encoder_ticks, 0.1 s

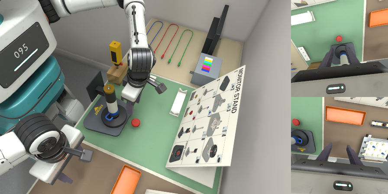R joints 118 49 -112 121 -75 81 -109, 380 -200 178, 0 0 -100, -8 -100 0, 62. L joints 103 23 -103 90 107 -85 59, 456 86 153, -10 1 -99, -9 -100 0, 50. Torso joints 363. Base. Camera 607 -271 770, -16 55 -82, 94 33 4
3392,2611,769,3424,1195,2965,809,62,3221,2309,874,3069,3269,1078,2720,50,363,0,0,2048

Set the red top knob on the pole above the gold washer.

3392,2610,769,3424,1195,2965,809,62,3192,2304,868,3072,3226,1102,2629,50,363,0,0,2048
